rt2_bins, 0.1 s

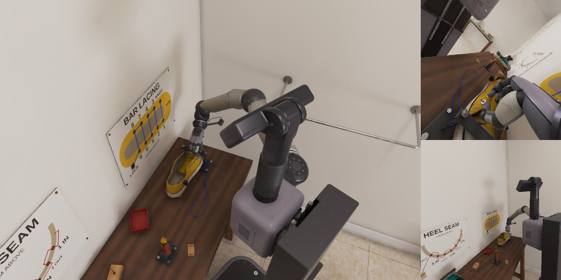R 472 -140 109, -20 19 -96, -40 88 26, 5, tips 14 27 91, 15 53 92, 5 36 62, -8 34 55. Base. Camera -161 426 1098, 48 -49 -73, -71 -71 0

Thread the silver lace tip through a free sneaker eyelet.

0 127 128 125 130 132 124 239 128 128 128 128 128 128 128 128 128 128 128 128 128 128 128
